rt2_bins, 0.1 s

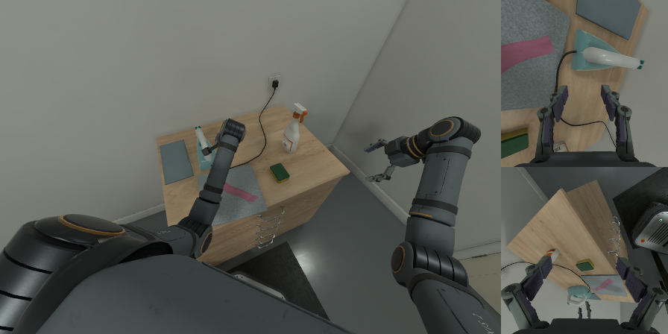R 634 -230 218, 20 36 -91, -95 -15 -27, 106. L 557 326 166, 33 45 -83, 42 72 55, 60. Camera 125 27 693, 58 22 -79, 36 -93 0

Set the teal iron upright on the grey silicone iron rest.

0 128 128 128 128 128 128 0 132 135 129 142 144 108 111
